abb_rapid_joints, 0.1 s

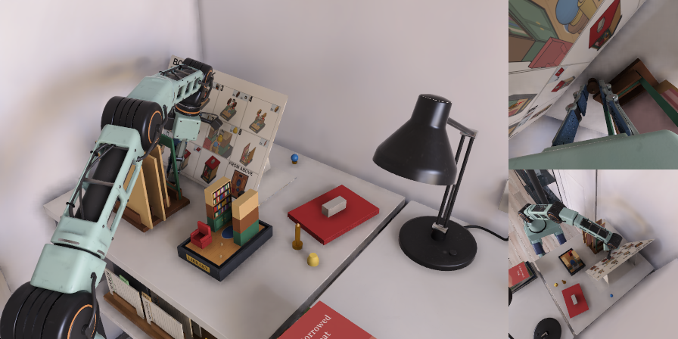R joints -36 58 5 47 11 84 60, 474 452 39, -28 12 -95, -38 -93 0, 26. Torso joints 184. Base. Camera -19 -599 817, 48 67 -57, 80 -60 -3
MoveAbsJ [-36.5,57.8,5.5,47.1,11.2,83.6,60.0], vmax, fine, tool0;
g_MoveTo 26.4;
Set_torso [183.7];
Set_base [0.0,0.0,0.0];

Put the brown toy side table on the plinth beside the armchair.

MoveAbsJ [-36.4,57.2,5.5,46.2,11.2,85.1,60.3], vmax, fine, tool0;
g_MoveTo 0.0;
Set_base [0.0,0.1,0.0];
